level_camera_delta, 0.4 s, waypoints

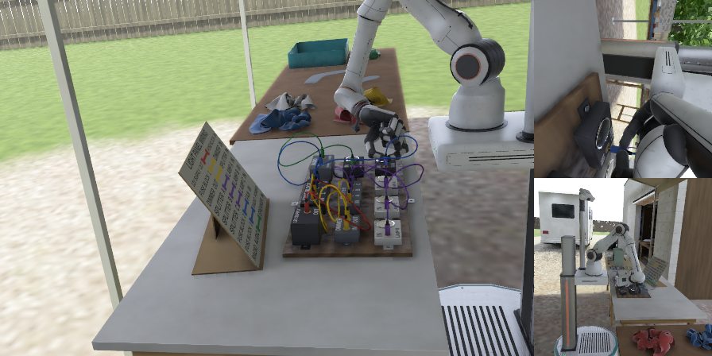R 305 624 1668, -22 55 -80, 97 0 -26, 0, tips 24 52 155, 27 78 157, 9 64 89, -15 61 79, -31 60 72. Base. Camera 687, -4 36 93, 99 11 0

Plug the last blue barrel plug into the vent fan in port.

R500503500499500500501t502510495i502489494m500499500r500500500l501499501 B500500500
